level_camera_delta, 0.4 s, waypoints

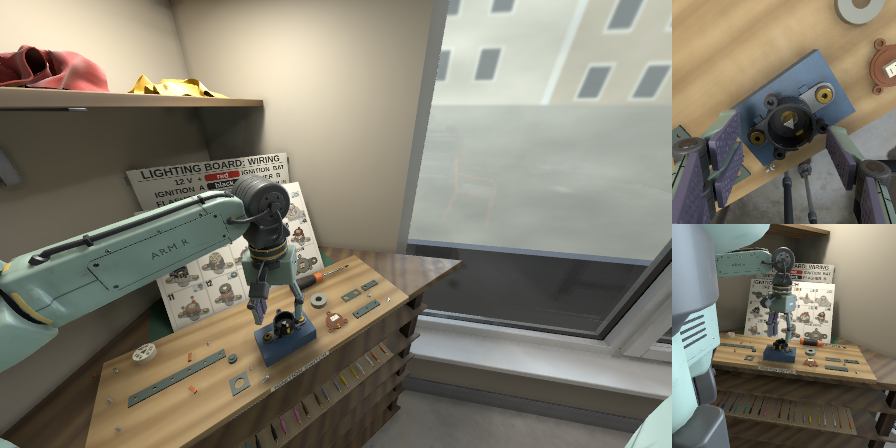R -117 374 325, 0 100 0, 100 0 -1, 65. Base. Camera 484, 0 47 88, 100 0 0

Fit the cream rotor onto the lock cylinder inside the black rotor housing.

R355497480500499500484 B500500500
